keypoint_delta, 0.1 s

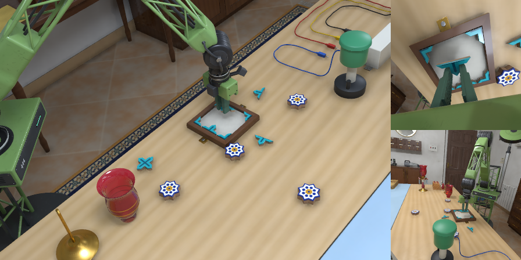R -41 1050 1175, -1 100 0, 67 0 -75, 17. Base. Camera 1098, -9 69 72, 99 13 0

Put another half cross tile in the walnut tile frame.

R520505517505500493498500507 B500500500
